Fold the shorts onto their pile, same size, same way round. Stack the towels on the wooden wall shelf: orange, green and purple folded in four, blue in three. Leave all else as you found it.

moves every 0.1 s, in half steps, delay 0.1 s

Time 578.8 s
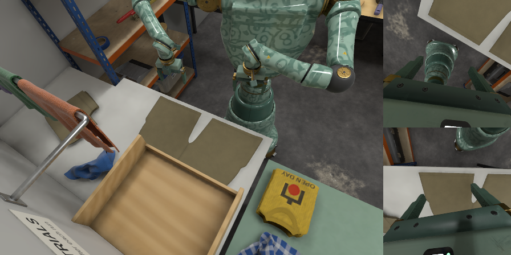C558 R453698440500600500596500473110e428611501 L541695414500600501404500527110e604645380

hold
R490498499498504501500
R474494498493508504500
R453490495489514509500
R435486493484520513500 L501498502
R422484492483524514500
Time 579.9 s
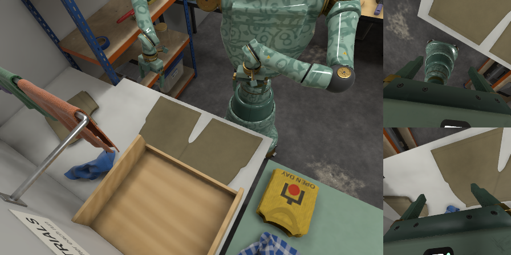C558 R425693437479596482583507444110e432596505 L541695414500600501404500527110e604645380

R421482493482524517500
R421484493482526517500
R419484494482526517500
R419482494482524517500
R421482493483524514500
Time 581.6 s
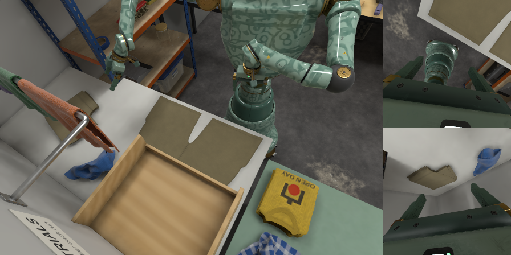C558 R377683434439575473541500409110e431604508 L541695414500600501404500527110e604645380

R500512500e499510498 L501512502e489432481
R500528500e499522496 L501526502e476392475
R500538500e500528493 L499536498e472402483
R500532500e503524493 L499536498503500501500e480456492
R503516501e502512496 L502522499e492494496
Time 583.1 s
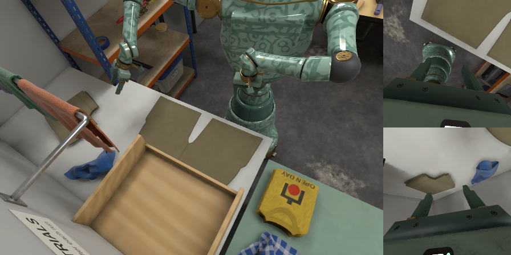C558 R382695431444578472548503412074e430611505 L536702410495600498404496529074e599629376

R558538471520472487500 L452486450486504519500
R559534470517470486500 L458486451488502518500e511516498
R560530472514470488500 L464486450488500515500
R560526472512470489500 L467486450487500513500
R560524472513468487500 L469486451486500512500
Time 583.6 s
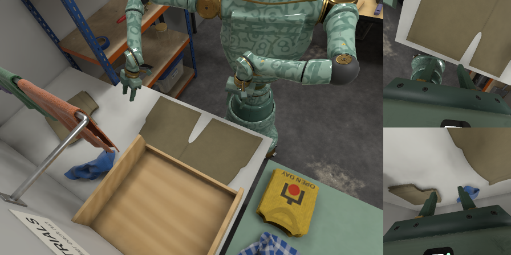C558 R397704424460588474569510429051e427620502 L523699397480597488406484532051e600631376

R559520473513468487500 L471486452486500512500
R559516473511468488500 L471486452486500512500
R560514474509468489500 L474486455488500511500
R558510475508468490500 L479486454488498508500
R558508475506466491500 L483488453487496506500
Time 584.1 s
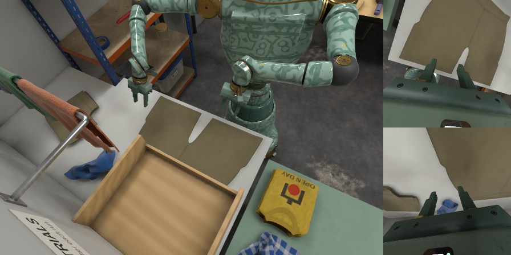C558 R412710416478594474588508453051e426632499 L515695385470593477408479534051e600632376

R558506475505466489500 L488488453487496506500
R559506477505466489500 L490488453487498506500
R558504478505468489500 L493488454487498506500
R557502481503468491500 L494490456489496505500
R555500482502466492500 L495490457489496505500
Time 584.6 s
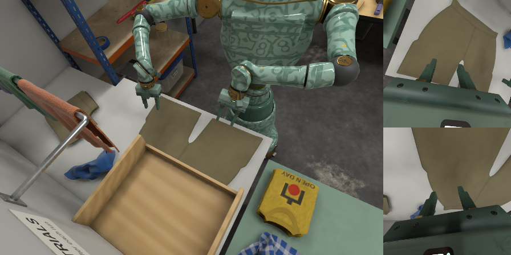C558 R427711410494597475598501482051e427643495 L512692372466588466409478534051e600632376

R555498482502466492500 L497490456489496502500
R557496481501466490500 L500490457489496502500
R555494482499466491500 L501492458488496501500
R555492485499466491500 L504492459488496501500
R553490486499466491500 L505492458489496502500
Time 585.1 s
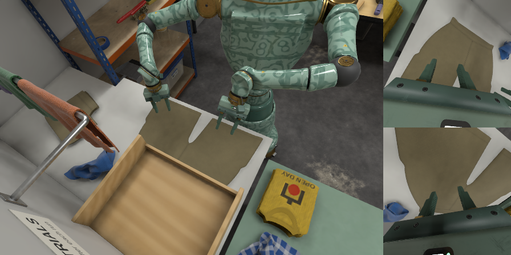C558 R443711405511596476598493516051e428652490 L511690360466583456408479533051e601633375

R552490487499464491500 L507494457489496502500
R552490487497466492500 L508496458490494499500
R550490488497466492500 L510498462490494499500
R549488491494466492500 L510496462492494498500
R549486491494466492500 L513498462492494498500
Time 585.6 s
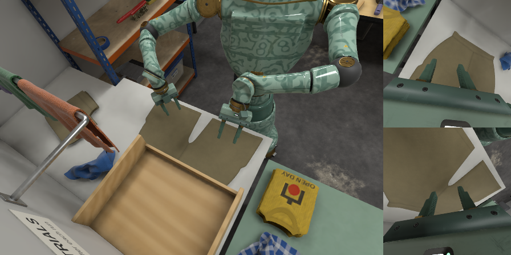C558 R457708401525595480588487546051e430657484 L513689349467578447407482530051e602633375

R548484492493466493500 L513496462491494497500
R548482492493466493500 L516498463491494497500
R546480493493466493500 L516496463492494498500
R547482495494466492500 L517498464492496498500
R545482496493466493500 L518498466491496497500
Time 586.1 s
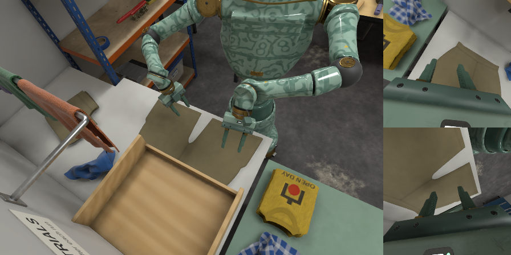C558 R468704399536592483571485569051e431660479 L516688340472575440405486527051e603634375

R544482497493466493500 L519498468491494497500
R541480497490468492500 L520498469492494496500
R541480497490468492500 L522500468494494494500
R542478498490466492500 L522500468494494494500
R540478499490466492500 L523502470494494494500e502494499
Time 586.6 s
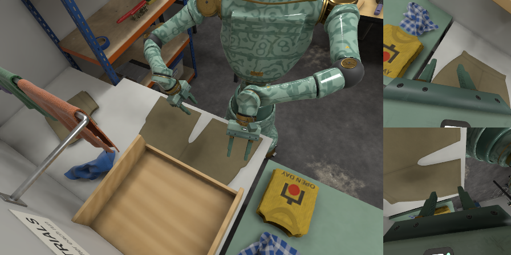C558 R479699398546588489546488588051e433663473 L521688331477572434403491523051e604634375

R539478500488468493500 L525504469494494494500
R537478502488468493500 L523502470494494494500
R538478503490468492500 L526504471494492494500
R536478503490468492500 L525504473494494494500
R528482503491474494500 L523504480494496494500
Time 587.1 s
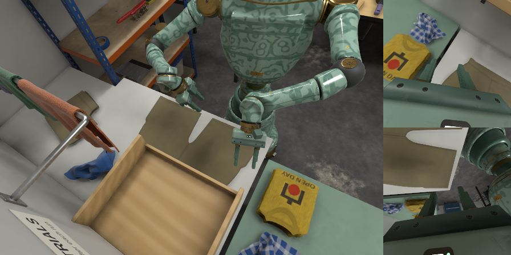C558 R489694398554584495517495599051e435665467 L527689322485569429402497518051e604634375

R521486503494482494500 L517502486495496496500
R512492504496490498500 L510500493
hold
hold
hold
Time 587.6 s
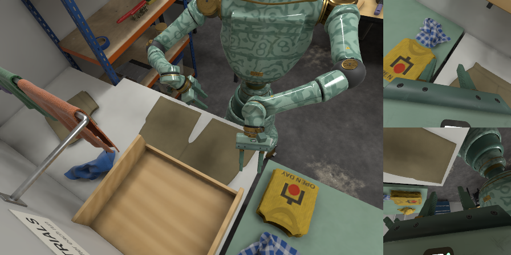C558 R494691398557582499502500600051e437666464 L531690319489567427401500515051e605635374

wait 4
R500502500 L498502501
R500512500e493500500 L500512500e506538498
R500528500502500499500e486506500 L501528502e511572495
R500542500e483516499 L503546501502500499500e511594495
R499550498e486524500 L499554498e508598497
R500552500e488530501 L502554499e506596498
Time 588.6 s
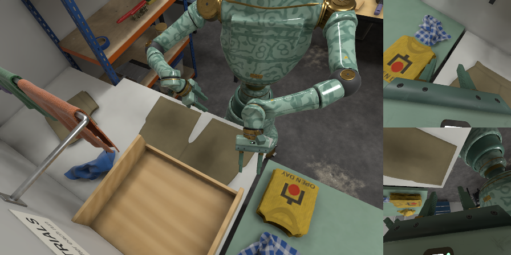C558 R494698398557582500502499600051e434669464 L530697319489568427401501516051e607652374

R501546502e490532499 L503546501e505584497
R501540502e489532498 L503542501e504576495
R500540500e489534498 L500542500e502576496
R500542500e491536497 L498544501e501578497
R501542502e491536497 L498540501500500500500e499576498
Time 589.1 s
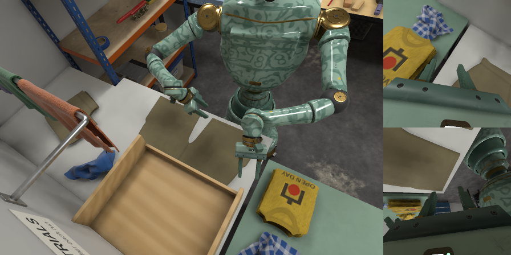C558 R494709398557582499502499600051e432676464 L531709319489568427401501516051e608669373

R501540502e491534497 L500540500e499576498
R501540502e491534497 L501540502e497578499
R500540500e491534497 L501540502e497580502
R500538500e491534497 L501538502e495580503
R501536502e489532498 L500536500e491586508
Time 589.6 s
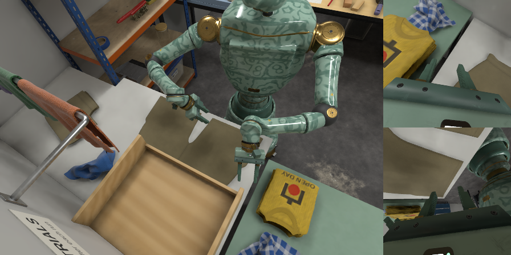C558 R494720398557582499502499600051e429685463 L530720319489568427401501516051e607690373

R501532502e489530498 L500532500e486590512
R501524502e488526496 L501522502e482588517
Re493512497 Le480566521
R502500503
L501496502
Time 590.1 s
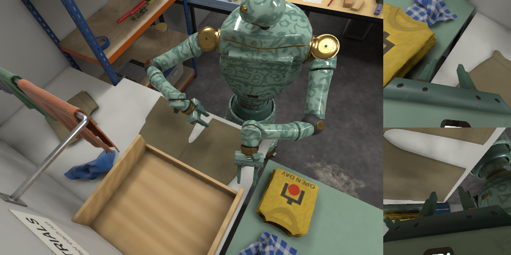C558 R494727398557582500502499600051e427692462 L530727319489568427401500516051e604711376

hold
hold
hold
B501497493
B504490481
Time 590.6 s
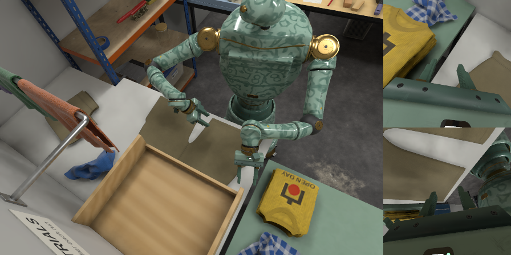C558 R494727398557582499502500600051e426691462 L530726319489567427401500516051e602711377

B507483465
R493502500499500498500 B510476452
R496500501 B512470440
B513466432
B514463426
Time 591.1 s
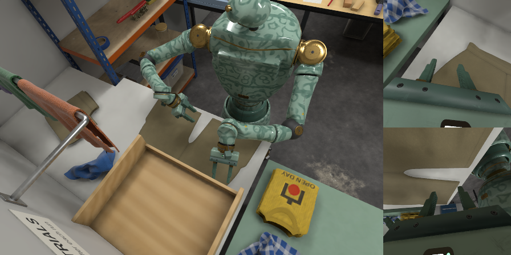C558 R473727408557582492515500599051e415691480 L499726324479567429404500529051e579711372

B514462424
B514462426
B513465430
B511469438
B509475449
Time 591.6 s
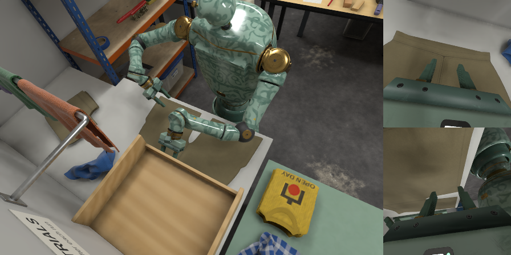C558 R436727435553582477541500591051e400691519 L439726347461567437415501553051e529711372

B508481462
B505489477
hold
hold
hold
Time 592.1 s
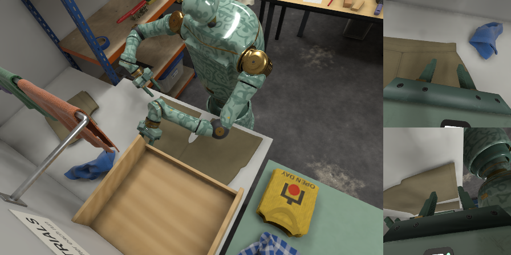C558 R422727450549582470551500586051e396691539 L414726363454567442422501563051e507711377

hold
hold
hold
hold
hold
